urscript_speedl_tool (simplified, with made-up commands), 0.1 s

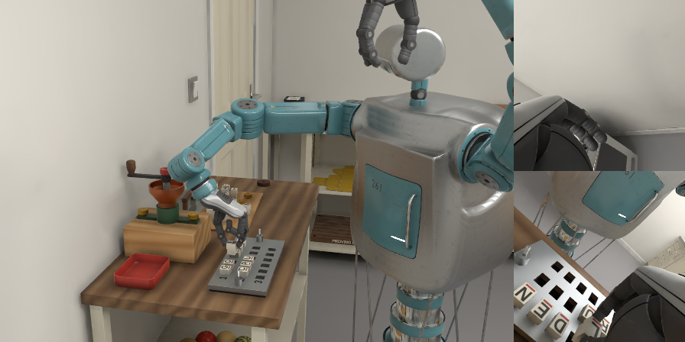R -58 549 1160, 1 100 0, 97 -1 -23, 9, tips 15 30 124, 16 64 125, 6 45 63. L 194 65 778, 0 100 0, 88 0 47, 45, tips 15 -17 124, 21 -77 125, 4 -77 125. Base. Camera 1471, 0 30 95, 100 -1 0

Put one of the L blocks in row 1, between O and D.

right: speedl(in_tool([0.000, 0.002, 0.036, 0.00, 0.00, 0.00]), a=5)
right: rq_move(255)
right: set_thumb([0.000, 0.000, 0.000])
right: set_index([0.000, 0.000, 0.000])
right: set_middle([0.000, 0.000, 0.000])
left: speedl(in_tool([0.000, 0.000, 0.000, 0.00, 0.00, 0.00]), a=5)
left: rq_move(136)
left: set_thumb([0.000, 0.000, 0.000])
left: set_index([0.000, 0.000, 0.000])
left: set_middle([0.000, 0.000, 0.000])
set_base([0.000, 0.000, 0.00])
